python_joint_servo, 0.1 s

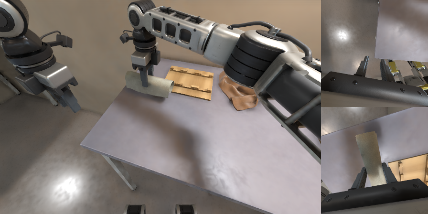R joints 88 -6 -81 49 82 -95 -16, 531 47 87, 0 0 -100, 94 -34 0, 44. L joints 101 64 -90 122 99 -96 32, 361 245 132, 0 0 -100, -45 -89 0, 33. Torso joints 378. Base. Head 0 49. Camera 119 0 398, 66 0 -75, 0 -100 0
right.servo_j([1.531, -0.097, -1.420, 0.852, 1.437, -1.658, -0.282])
right.gripper.move(0.044)
left.servo_j([1.758, 1.112, -1.567, 2.135, 1.734, -1.672, 0.564])
left.gripper.move(0.033)
torso.move(0.378)
base.move(0.000, 0.000, 0.000)
head.move(-0.002, 0.850)

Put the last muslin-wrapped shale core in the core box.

right.servo_j([1.543, -0.012, -1.397, 0.989, 1.449, -1.698, -0.187])
right.gripper.move(0.035)
left.servo_j([1.758, 1.113, -1.567, 2.136, 1.733, -1.672, 0.565])
